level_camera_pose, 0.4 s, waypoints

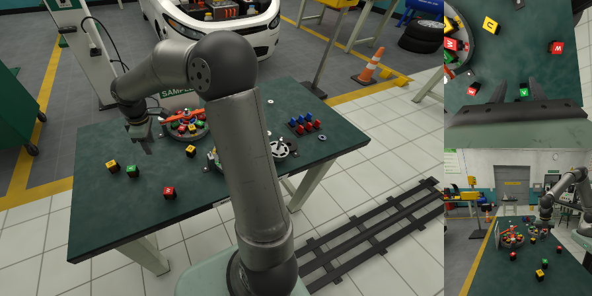R -258 519 463, 0 100 0, 10 0 -100, 48. Camera 671, 0 75 66, 100 0 0
R435630366500600500510500400048

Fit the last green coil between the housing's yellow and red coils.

R412643360500600500510500401047
